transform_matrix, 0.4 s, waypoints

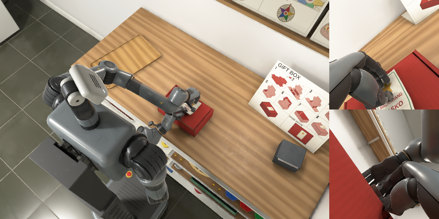R 478 -105 933, 86 -45 -23, 29 7 96, 0, tips 17 38 123, 24 51 124, 6 53 124, -14 43 57. L 549 -115 924, 1 0 -100, -100 8 -1, 16, tips 17 -30 123, 25 -63 125, 6 -63 124, -14 -63 121. Base. Camera -131 -463 2245, 37 30 -88, 58 -81 -3
right matrix: 0.417 0.286 0.863 0.478 0.889 0.068 -0.452 -0.105 -0.188 0.956 -0.225 0.933; gripper: 0.000; thumb: 0.017 0.038 0.123; index: 0.024 0.051 0.124; middle: 0.006 0.053 0.124; ring: -0.014 0.043 0.057
left matrix: -0.078 -0.997 0.008 0.549 -0.997 0.078 0.001 -0.115 -0.002 -0.008 -1.000 0.924; gripper: 0.016; thumb: 0.017 -0.030 0.123; index: 0.025 -0.063 0.125; middle: 0.006 -0.063 0.124; ring: -0.014 -0.063 0.121
base: 0.000 0.000 0.000

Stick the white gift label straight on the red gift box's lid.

right matrix: 0.417 0.284 0.863 0.478 0.889 0.069 -0.452 -0.104 -0.188 0.956 -0.224 0.934; thumb: 0.017 0.043 0.122; index: 0.024 0.048 0.122; middle: 0.006 0.051 0.123; ring: -0.013 0.042 0.057
left matrix: -0.078 -0.997 0.008 0.548 -0.997 0.078 -0.002 -0.114 0.001 -0.008 -1.000 0.912; thumb: 0.017 -0.031 0.123
